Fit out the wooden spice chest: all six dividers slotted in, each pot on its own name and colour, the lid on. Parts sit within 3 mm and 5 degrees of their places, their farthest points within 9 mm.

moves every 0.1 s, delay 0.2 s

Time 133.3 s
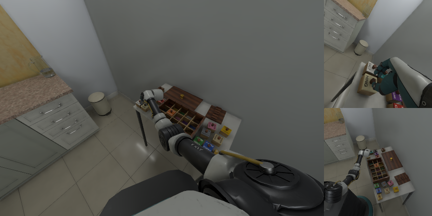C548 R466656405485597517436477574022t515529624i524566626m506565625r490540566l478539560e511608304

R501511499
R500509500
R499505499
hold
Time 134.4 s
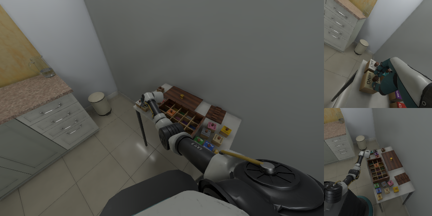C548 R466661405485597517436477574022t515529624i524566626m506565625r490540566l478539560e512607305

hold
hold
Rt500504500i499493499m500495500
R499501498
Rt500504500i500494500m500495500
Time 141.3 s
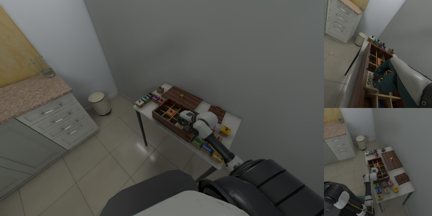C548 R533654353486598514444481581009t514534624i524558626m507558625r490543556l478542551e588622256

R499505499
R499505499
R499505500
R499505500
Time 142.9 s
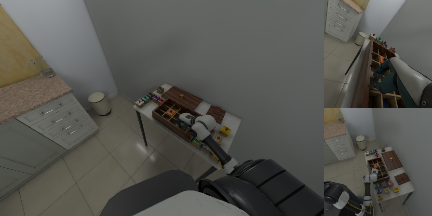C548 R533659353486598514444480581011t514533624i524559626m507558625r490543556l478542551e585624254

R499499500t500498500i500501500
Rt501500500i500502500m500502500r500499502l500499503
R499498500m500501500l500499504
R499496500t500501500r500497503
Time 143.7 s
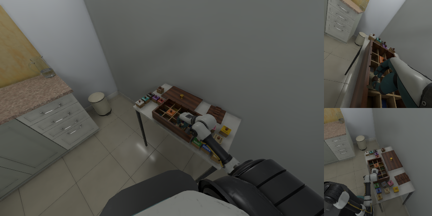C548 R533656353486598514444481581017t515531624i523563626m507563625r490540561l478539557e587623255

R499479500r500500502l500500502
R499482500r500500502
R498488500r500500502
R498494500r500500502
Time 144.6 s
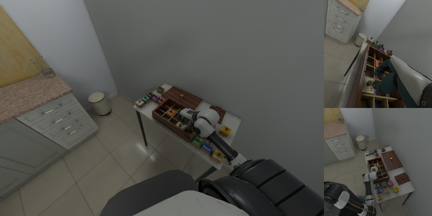C548 R533648353486598514444480581016t515531624i523562626m507563625r490540566l478539560e592619258

B491524458
B489531445
B487536436
B487538433
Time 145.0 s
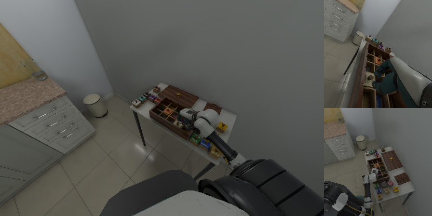C548 R532648352486598514444481581016t515531624i523562626m507563625r490540566l478539560e588620253

B487537435
B489532444
B492525456
B495515473
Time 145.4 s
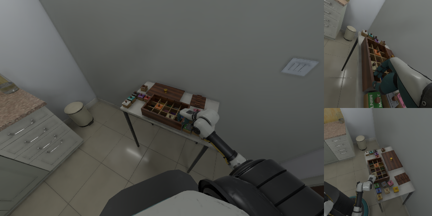C547 R533648353486598514444480581016t515531624i523562626m507563625r490540566l478539560e591620257

hold
hold
hold
hold
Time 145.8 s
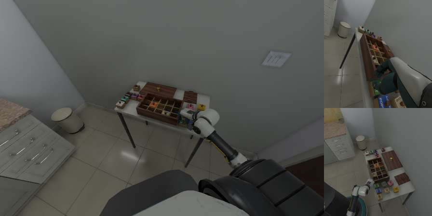C547 R534648354486598514444480581016t515531624i523562626m507563625r490540566l478539560e593619260

hold
hold
hold
R499499500
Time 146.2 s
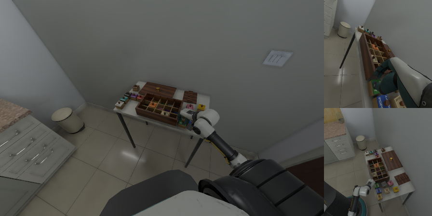C548 R533648353486598514444480581016t515531624i523562626m507563625r490540566l478539560e591620258

hold
hold
hold
R499496501t500497500i500503500m500503500
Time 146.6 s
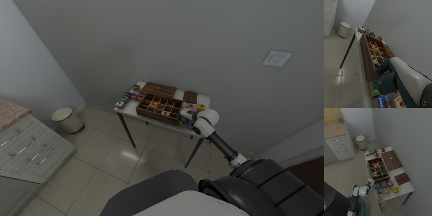C548 R533648353486598514444480581016t515531624i523562626m507563625r490540566l478539560e592619258

R501494504501498500500
R507494513501495500500
R513498521502493499500
R517508528503491499500
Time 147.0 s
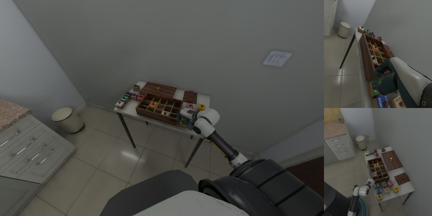C548 R534647354486598515443480580021t515529624i523565626m507565625r490540566l478539560e595616261

R517518528503491500500
R511521519502493500500
R504519509
R499512501
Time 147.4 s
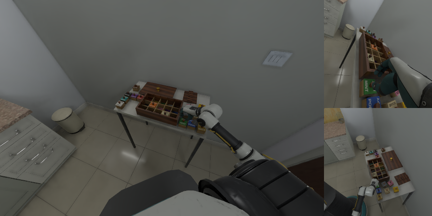C548 R540651364485598516434478572022t514528624i523565626m507566625r490540566l478539560e596613267

R499507499
hold
hold
hold
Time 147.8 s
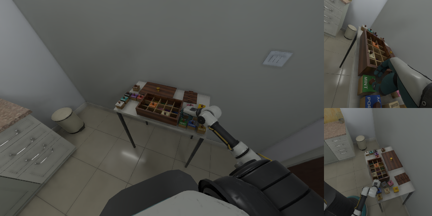C548 R541656365484597516433478571022t514528624i523565626m507566625r490540566l478539560e594615267

hold
hold
R499504500
R499509500
R499511500
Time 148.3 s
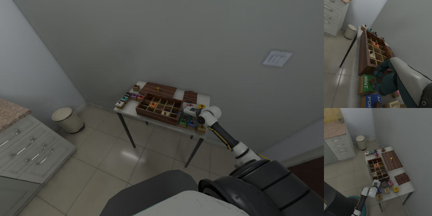C548 R541657365484597516433478571022t514528624i523565626m507566625r490540566l478539560e594616267

R499509500
R499506500
hold
hold
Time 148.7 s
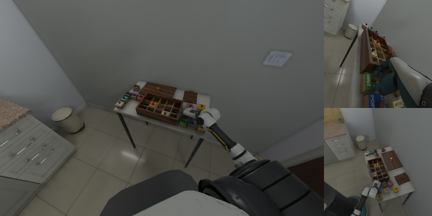C548 R541661365484597516433478571022t514528624i523565626m507566625r490540566l478539560e591618266

hold
R499500499t501505500i500494500m500495500
hold
Rt500505500i500494500m500495500
R499500500t500504500i500498499m500495500
Rt500499500m500495500
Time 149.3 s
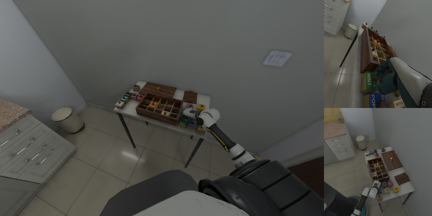C548 R541661365484597516433478571014t515532624i524561626m507561625r490540566l478539560e591618266

Rm500494500
Rt500504499i500496499m499499499
Rt501509498i499494499m499498498r500500498l501501498
Rt501513496i499493498m499497497r500500497
Rm500496497l501500497
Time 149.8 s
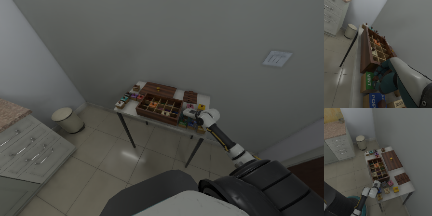C548 R541661365484597516433478571011t515533624i524560625m506558626r490540566l478539560e591618266

Rt501511497i499493498m500496498r500500497l501500497
R498498500r500500497
R498495500r500500497l500500498
R498491500i498492498r500500497l500500498
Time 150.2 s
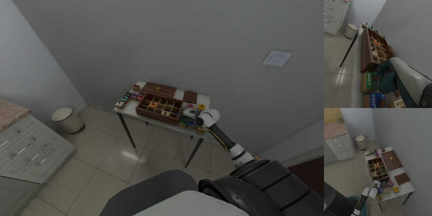C548 R541662365484597516433478571009t515535624i524560626m506558625r490540561l479540556e591618266

R499485500
R499475500r500501497l500501498
R499461500
R499449500
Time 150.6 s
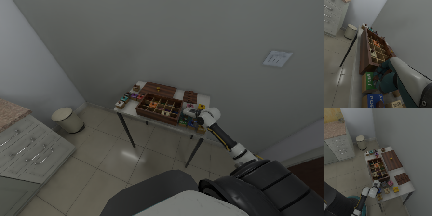C548 R541657365484597516433478571009t515534624i524559626m506557625r491540559l479540553e594616267

R499441499r499501499l500501498
R493445506
R484458519
R474473531m500497499r500501499
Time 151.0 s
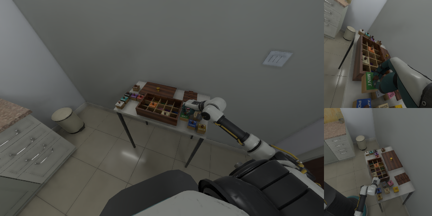C548 R540636366485598516433478571009t515534624i524559626m506557625r490541557l478541551e605601273

R467487540499499499500
R463495544
R461499547499498499500
R461499548
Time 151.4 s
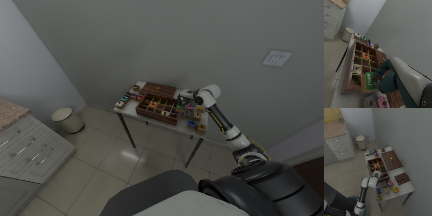C548 R529630380485598515432479570009t515534624i524559626m506558625r490542556l478541551e578618287

R460501549500499499500
R461505547500499498500
R463512545500499498500
R467520541
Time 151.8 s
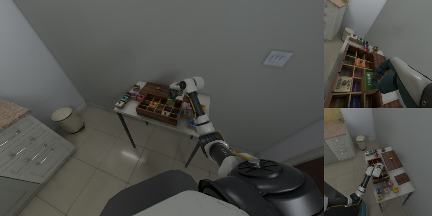C548 R514631399485598513430480569009t515534624i524559626m506558625r490542556l478541551e550616303

R475527532500500499500
R484531521
R493527511
R499519504
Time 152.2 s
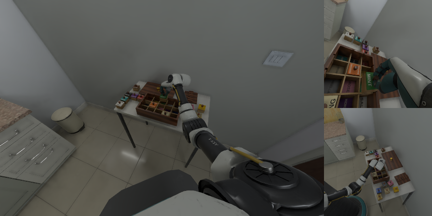C548 R503641412486598511429482568009t515534624i524559626m506558625r490542556l478541551e536606312

R501510501
R501504499
R500501499
hold
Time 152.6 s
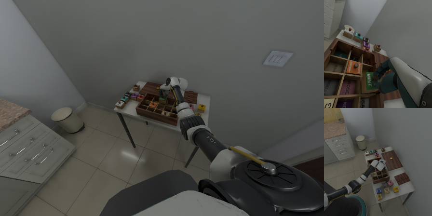C548 R503647413487598512429482568009t515534624i524559626m506558625r490542556l478541551e534605313

hold
hold
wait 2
R501497497
hold
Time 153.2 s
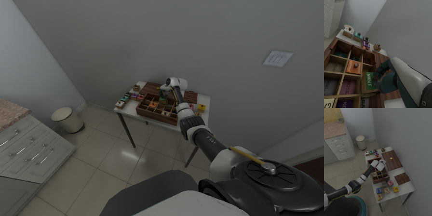C548 R503647413487598512429482569009t515534624i524559626m506558625r490542556l478541551e534605313

hold
hold
R500498498
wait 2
R500499499500501501500i498492497r500501500
R501500501500502502500
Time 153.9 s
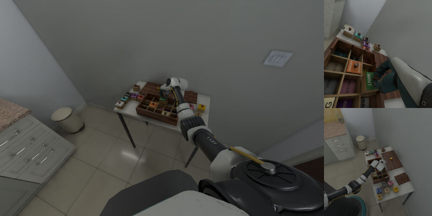C548 R503647413487598512429482569009t515534624i524559626m506558625r490542556l478541551e535606313

R502502502499503504500
R502501502500503504500
R502501502500503504500
R500502500
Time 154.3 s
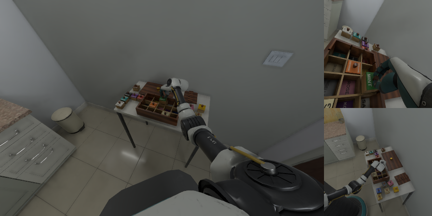C548 R504648414483598512433479571009t514534624i524559626m506557625r490543556l478541551e536606313

R499503499m500498499
R499503498
R499503498
R500504499
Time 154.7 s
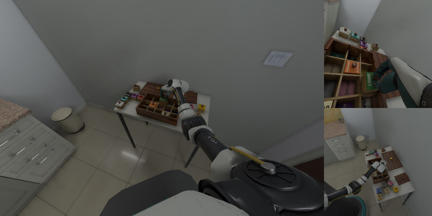C548 R504650415481597512434478572009t514534624i524559626m506558625r490543556l478541551e536606313

R499504499
R499504499
R499504498
R500504498
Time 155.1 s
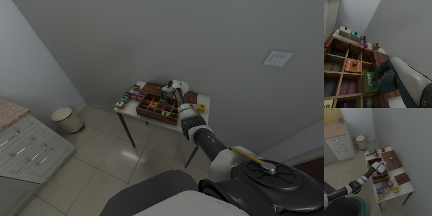C548 R504652415481597512434478572009t514534624i524559626m506558625r490543556l478541551e536605313

R499503498
R499504498
R499504498
R500504498
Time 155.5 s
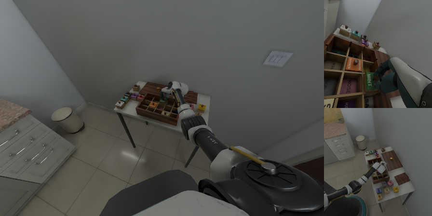C548 R504655415481597512434478572009t514534624i524559626m506558625r490543556l478541551e536605313

R500503499
R500504499
R500504499
R499504498
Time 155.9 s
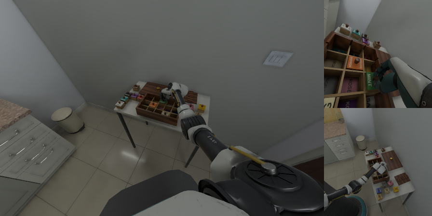C548 R504657415481597512434478572009t514534624i524559626m506558625r490543556l478541551e535605314

R499503498
hold
hold
Rm500498500
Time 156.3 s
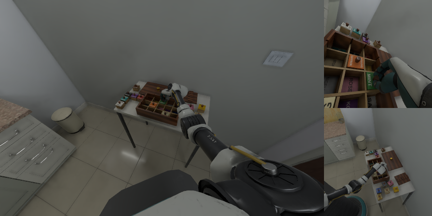C548 R504659415481597513434478572009t514535624i524559626m506558625r490543556l478541551e535604314

R500499498t501505499i499496499m500499500
R500498498t500499500i500501500m500500499
Rt500497500i500502500m500502500
R500498498t500496500i500503500m500503500
Rt500497500
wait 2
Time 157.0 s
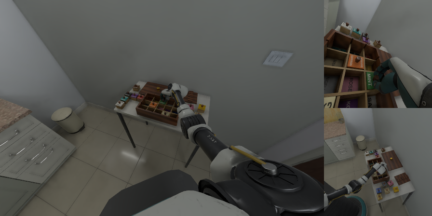C548 R504659415481597512434478572014t514533624i524563626m506561625r490543556l478541551e535604314

R500495498t500495501i500503500m500503500r500498503l500500502
R500492498t501494500i500502499m500504500r500497504l500499503
R502486497t501496500r500498506l501498506
R507481494499499499500t501500500l500499504
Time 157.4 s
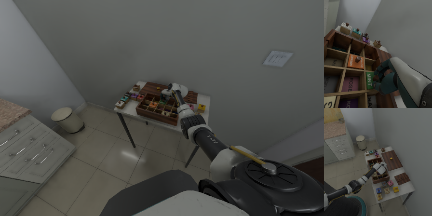C548 R504658414481597512434478572021t514528624i524565626m506564625r490541558l478541552e535605314

R520476486499498498500t500501500
R534476478498496496500r500500502l500500502
R545481471498494496500r500500502
R550486468497493495500r500500502
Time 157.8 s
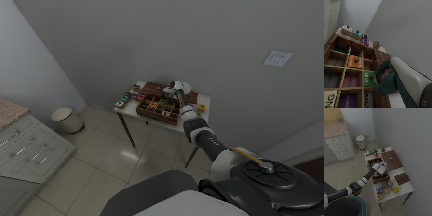C548 R512650410484598511432481571022t515528624i524565625m506565625r490540563l478540557e542610310

R551493466497492495500r500500502l500500502
R551497467497493495500r500500502
R551503467498493495500
R550507468498493495500l501499501
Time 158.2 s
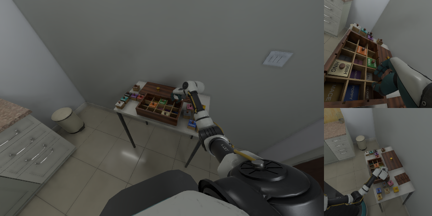C548 R531647398490599506424488564022t515528624i524565625m506565625r490540565l478540559e560614302

R543513472498494496500
R533517478498495497500
R519517487499497498500
R508513493
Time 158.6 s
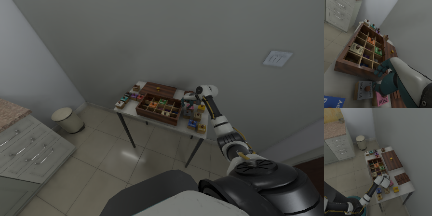C548 R548653388495600504419494558022t515528624i524565625m506565625r490540566l479539560e577613295

R501507497
R499504498
hold
hold
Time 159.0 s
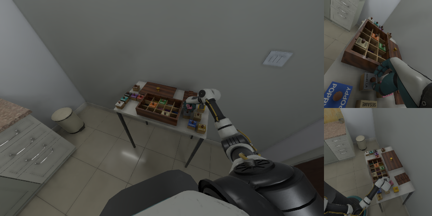C548 R551657386496600503418495557022t515528624i524565625m506565625r490540566l479539560e578614293

hold
hold
hold
R499498500
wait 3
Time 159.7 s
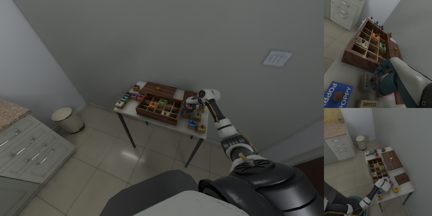C548 R551657386496600503418495557022t515528624i524565625m506565625r490540566l479539560e578614293

R498503499
R498508499
R498510499
R499508500
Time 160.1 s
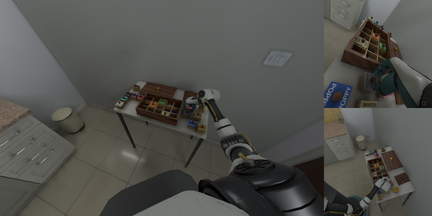C548 R550659386496600503418495557022t515528624i524565625m506565625r490540566l479539560e577614293

R499505500
R499501499
hold
hold
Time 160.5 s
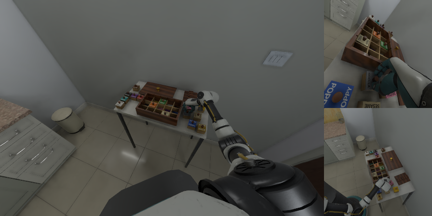C548 R550662386496600503418495557022t515528624i524565625m506565625r490540566l479539560e576615293

hold
R500499499t500504500i500496500m500495500
hold
R499499499t500504500i500496500m500495500
Rt500504500i500495500m500495500
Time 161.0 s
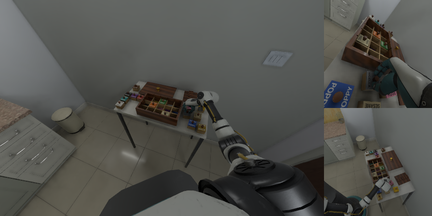C548 R551662386496600503418495557017t515531624i524563625m506562625r490540566l479539560e576615293

Rt500504500m500495500
Rt500499500i500495500m500495500
Rt500502499i500499499m500499499
Rt500507498i499498499m500498498r500500499l500501499
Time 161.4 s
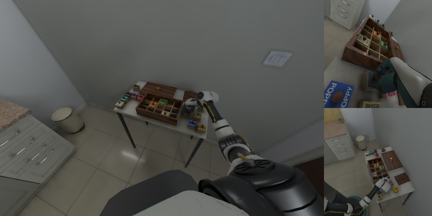C548 R550662386496600503418495557011t515532625i524559626m506557626r490540566l479539560e576615293

Rt501513497i499497499m500497498r500500497l500500497
Rt501513496i499495498m500496498l501500497
Rt501511497i499494498m500495498r500500497l501500497
R499497499i499493498m500494498r500500497l501501497
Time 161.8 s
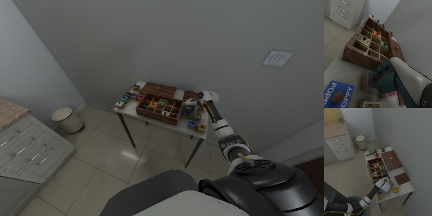C548 R550662386496600503418495557009t515534624i524559626m506557625r490540564l479539558e576615293

R499494499r500500497
R499488499r500500497l500500498
R500480499t501511497r500500497l500500498
R499468499
